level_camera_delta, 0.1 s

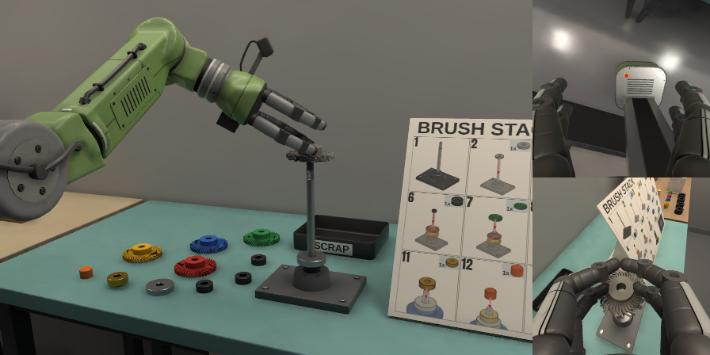R 65 109 737, 86 50 -2, -2 0 -100, 0, tips 18 -8 143, 18 7 142, -18 21 146, -18 -23 147. L -664 193 651, 0 100 0, 99 0 -11, 126, tips 18 74 147, 18 -74 147, -18 -74 147, -18 74 147. Base. Camera 360, -1 23 97, 100 4 0

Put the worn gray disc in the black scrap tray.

R507479520500493500500t500501500i500499499m500485495r500515495 B500500500
